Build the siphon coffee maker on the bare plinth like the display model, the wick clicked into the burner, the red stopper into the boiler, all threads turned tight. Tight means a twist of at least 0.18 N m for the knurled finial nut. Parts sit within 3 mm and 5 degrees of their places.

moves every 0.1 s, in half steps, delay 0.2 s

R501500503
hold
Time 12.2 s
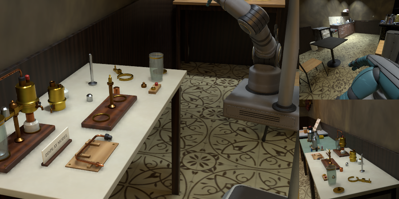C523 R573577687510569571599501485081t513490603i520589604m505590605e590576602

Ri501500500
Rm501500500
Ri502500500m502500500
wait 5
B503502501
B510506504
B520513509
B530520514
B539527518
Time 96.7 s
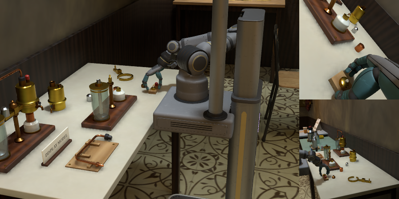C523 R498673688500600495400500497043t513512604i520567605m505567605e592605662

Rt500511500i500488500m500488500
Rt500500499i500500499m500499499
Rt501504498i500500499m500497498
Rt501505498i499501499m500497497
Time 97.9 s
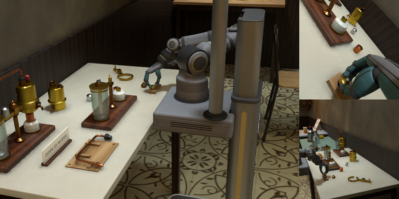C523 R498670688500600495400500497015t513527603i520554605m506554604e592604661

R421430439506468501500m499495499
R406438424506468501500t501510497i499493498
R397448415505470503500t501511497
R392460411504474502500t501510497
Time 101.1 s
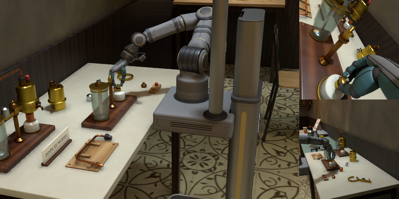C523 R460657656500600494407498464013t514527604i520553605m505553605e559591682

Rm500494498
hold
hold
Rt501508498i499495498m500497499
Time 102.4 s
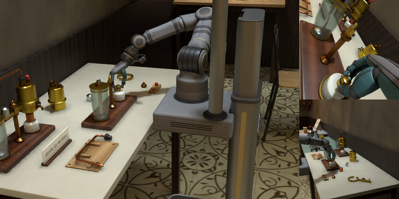C523 R460659656500600494407498464022t513523604i520558605m505557605e558591682

R500498500503500499500
R500492500505500498500
R498488499509500500500
R498486499509500500500
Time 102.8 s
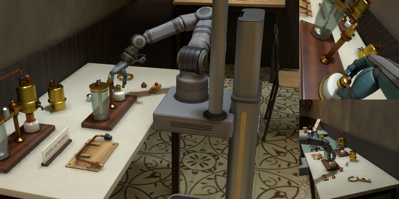C523 R461658656501600495407499464029t513519604i520561605m505561605e558591681

R498488499509500500500
hold
hold
hold
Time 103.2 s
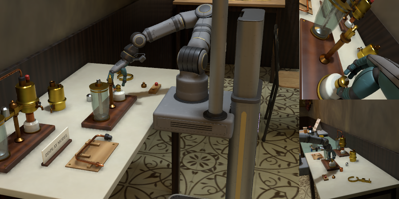C523 R460656656501600500407501463030t513519604i520561605m505561605e558588680

hold
R500492500
R500484500499500502500
R500484500
R500490500
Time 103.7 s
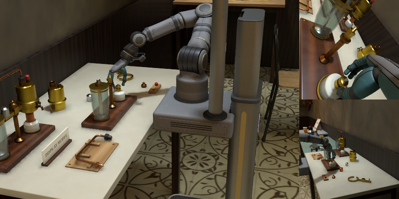C523 R460656656501600500407501463030t513519604i520561605m505561605e558587680

hold
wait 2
Rt500505500i500495500m500496500
hold
Ri500494500m500496500
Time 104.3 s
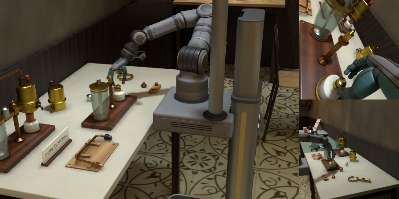C523 R461654656500600500407500463029t513519604i520561605m505561605e559587679

Rt499504500i500494499m500496500
Ri500494500m500496501
Rt500503500i500495500m500496500
Rt500503500i500496500m500495500
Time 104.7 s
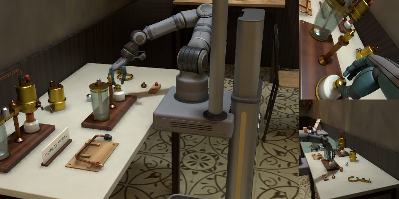C523 R461654656500600500407500463018t513524604i520553605m505555605e559587679

Rt500504500i500496500m500495500
Rt500504500m500495500
Rt500504500
Rt500504499i500497499m500497499
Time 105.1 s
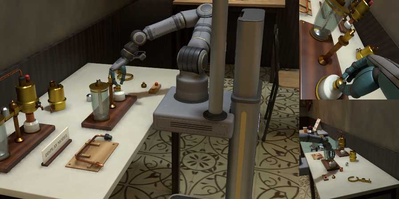C523 R461654656500600500407500463010t513527604i520549605m505551605e559587679

Rt502517494i498491497m499491496
R500504500t504527486i497486493m499486492
R498512499t502520491i498489496m499490495
R497518501t501510495i499495497m500496498
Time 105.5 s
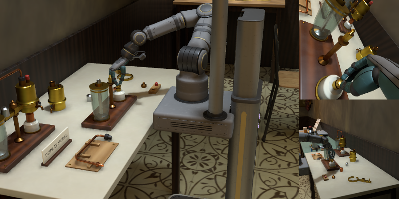C523 R460654656500600500407500463000t513533603i520545605m505546604e559587679

R497522501i499495498
R501526503501500498500t501507497i498496498m500497499
R501528503t501505498i499497499m500498500
R500530504t501502500m500499501
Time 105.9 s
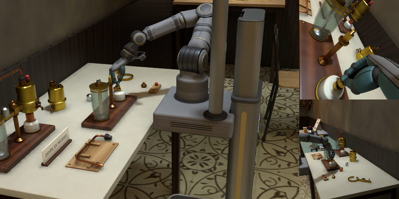C523 R460655655499600499407499463000t513541600i520542603m505541602e558587680

R500532504t500497502i500499501m500502502
Rt500496502i500500501m500503502
R502532505
R502528505
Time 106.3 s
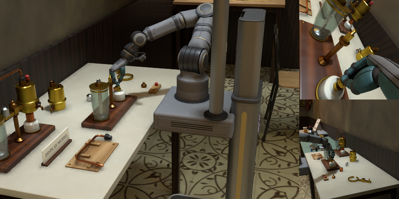C523 R460655655499600499407499463000t513540601i519542603m505541602e558587680

R502522505
R502514505
R502506505
R502504505
hold
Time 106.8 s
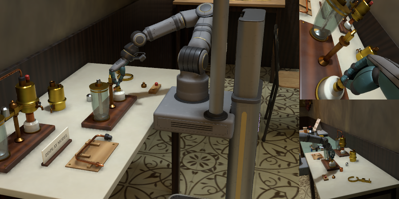C523 R460655655499600499407499463000t513539601i519541603m505541602e558587680

R500504504t501499501i500501500
Rt501500500m500501500
Rt500498501i500501500m500502501
Rt500493503i500504501m501505502
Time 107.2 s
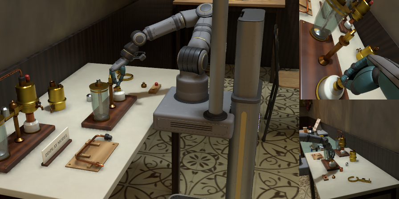C523 R460655656500600500407500463000t513538602i520543604m505542603e558587679

Rt500490503i501508502m501508502
Rt500485503i500515502m501513502
Rt500484501i500522501m500518502
Rt500488500i500522500m500519501
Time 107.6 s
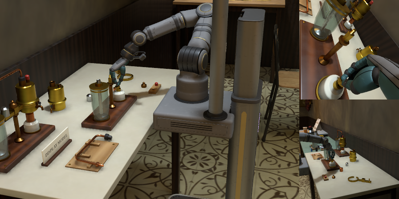C523 R461654656500600500407500463001t513532604i520546604m505546604e558587679

Ri499519499m500517501
hold
R500502500i500497501m500500501
R500506500i501492501m500495501
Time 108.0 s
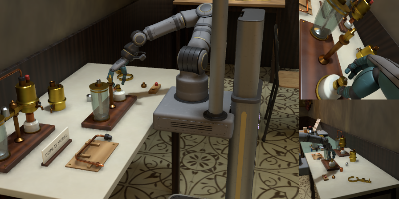C523 R460655656500600500407500463035t513519604i519568604m505565605e558587679

R499514502i501491501m500494500
R499518502m500496500e495508506
R499520502
R497514501
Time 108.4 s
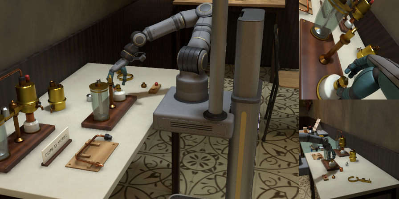C523 R461656656500600500407500463031t513518604i520562605m505562605e558587680

hold
hold
hold
R500500500
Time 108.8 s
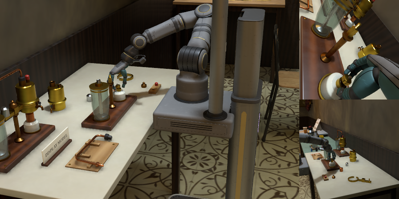C523 R460658656500600500407500463030t513518604i520561605m505561605e557588680

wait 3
R500496500
R500490500
R502482501
R502480501
R502482501
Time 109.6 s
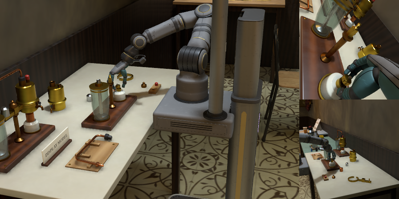C523 R460658656500600500407500463030t513518604i520561605m505561605e558588680

hold
hold
hold
hold
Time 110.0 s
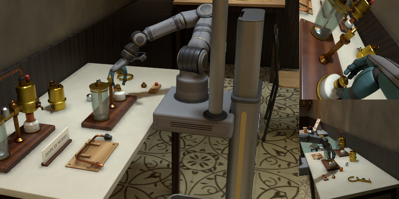C523 R461655656500600500407500463030t513518604i520561605m505561605e559588680

R498506499t500496500i500504500m500504500
R498512499
hold
hold
hold
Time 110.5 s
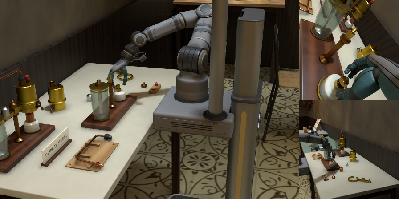C523 R461656656500600500407500463036t513515604i520564605m505564605e559588680

hold
Rt500504500i500497500m500497500
Rt500509500i500491500m500491500
Rt500513500i500488500m500488500
Rt500512500i500488500m500488500
Rt500500499i500500499m500500499
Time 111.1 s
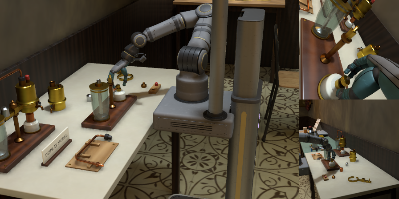C523 R461657656500600500407500463028t513519604i520560606m505560606e558588680

Rt501502498i499501499m500500498
Rt501508496i499499498m500498497
Rt501511496i499496498m500495497
Rt501510497i499495499
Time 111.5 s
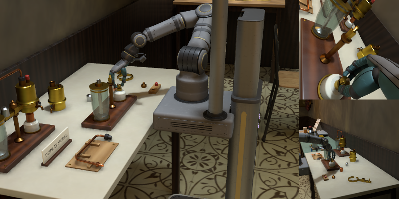C523 R461657656500600500407500463018t513525603i520555605m505556605e558588680

Rt501511497i499493499m500493498
hold
R499502502t501511497m499493498
R499506502t501513497i499492498m499492498
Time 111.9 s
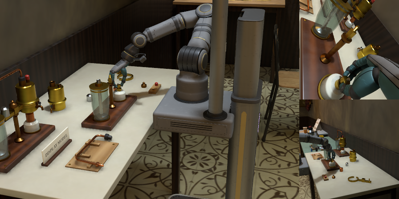C523 R461657656500600500407500463014t513527603i519554605m506555604e558588680

R500510500t501513496
R500512500
hold
hold
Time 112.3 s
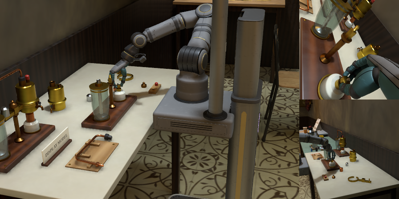C523 R461657656500600500407500463013t513528603i520554605m505554605e558588680

R500508500500500500500
hold
hold
hold
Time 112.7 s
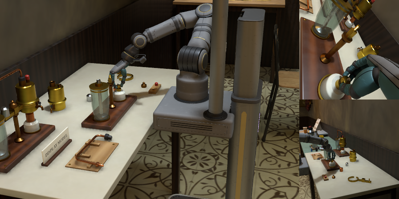C523 R461657656500600500407500463013t513528603i520553605m505554605e558588680

Rt500506498i500496499m500496499
Rt500501500i500500501m500499500
Rt500499500i500501500m500501500
Rt500499500i500502500m500502500
Rt500498500i500502499m500502500
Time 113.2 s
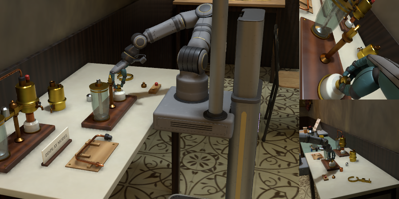C523 R461658656499600500407499464015t513526603i520554606m505554605e558588680

R499502502t500498500i500503500m500503500
Rt500496500i500504500m500504500
Rt500496500
Rt500496500
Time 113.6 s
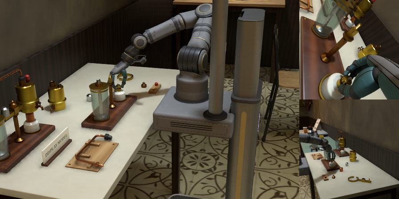C523 R461658656500600500407500463020t513524604i520557605m505557605e558588680

Rt500497501i500502500
R500494500t500497501m501501500
R502486501
R502482501501500498500
hold
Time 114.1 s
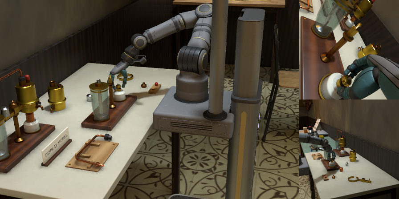C523 R461658656500600500407500463028t513519604i520560605m505560605e558588680

R499492502
hold
hold
hold
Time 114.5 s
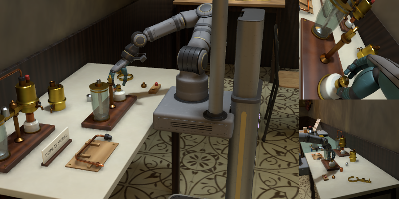C523 R461656656500600500407500463030t513518605i520561605m506560605e559587679

R498492499
R497486501
R497484501497500501500
hold
hold
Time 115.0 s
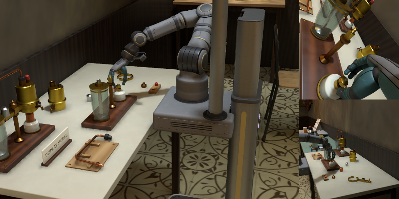C523 R461655656500600500407500464030t513518605i520561605m506560605e559587679

R498500499500498500500
hold
hold
hold
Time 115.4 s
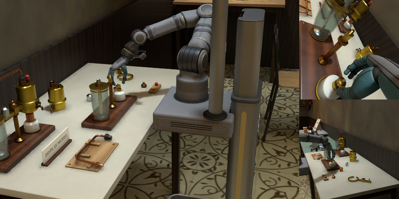C523 R461654656500600499407500463030t513518605i520561605m506560605e559588680

Rt500506500i500495500m500495500
hold
hold
Rt500504500i500495500m500495500
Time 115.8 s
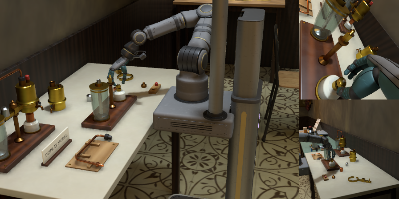C523 R461654656500600499407500463023t513522605i520557605m506557605e559588680

Rt500504500i500495500m500495500
Rt500504500i500495500
Rt500504500i500495500m500495500
Rt499505500i500495500m500495500
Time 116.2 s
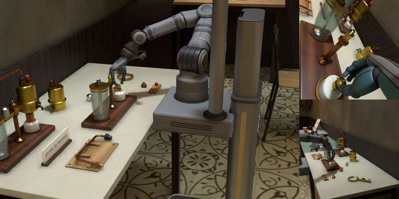C523 R461654656500600499407500463013t513527605i520552605m506552605e559588680

Rt500505498i500497499m500498499
Rt502521491i498490496m499490495
Rt505534481i496483492m498484491
Rt505533478i496482491m498483490
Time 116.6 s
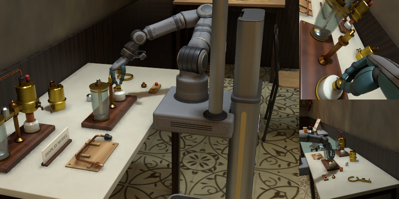C523 R461654656500600499407500463000t513535603i520546604m505547604e559588680

Rt504525483i496486493m499487493
Rt498486506i499507503m501507505
R500504500i501507503m501511507
R500512500i501506503
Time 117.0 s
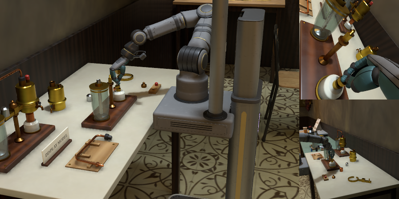C523 R461654656500600499407500463000t513548597i519540602m504536598e559588680

R500520500
R499524502
R500528504t499484506
R500534504t498480507i501505502
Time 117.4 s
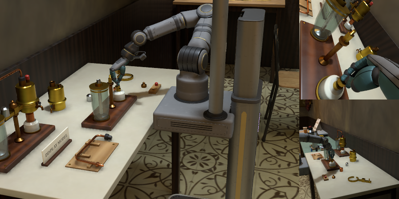C523 R461654655499600499407499463000t514547598i520543604m504537599e559588680

R502538505t498476507
R502538505t497473507m500510506
R496502503500500500500t497469507i501507503
R496502503t497479506i502509504m500511507
